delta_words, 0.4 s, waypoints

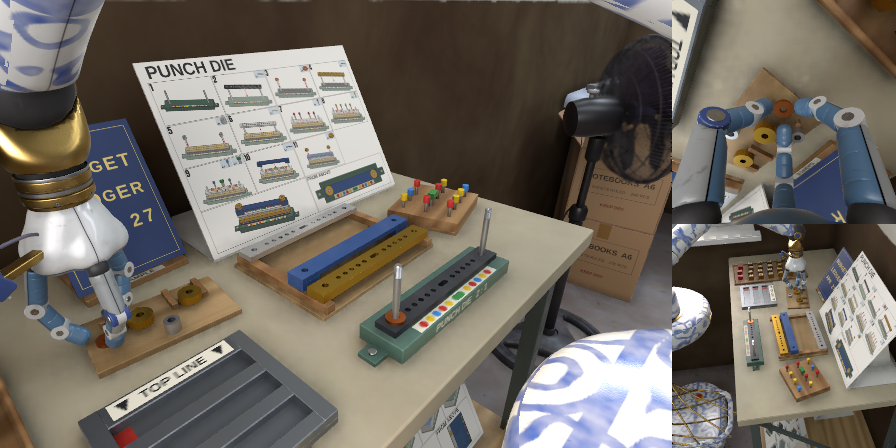R -254 299 362, 0 100 0, -78 0 63, 27, tips 0 -22 146, 18 11 146, -18 11 146. Base. Camera 1126, -1 44 90, 100 2 0

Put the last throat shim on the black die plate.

R down 5 tipaway 0 open 1t500500500i500500500m500500500 B500500500
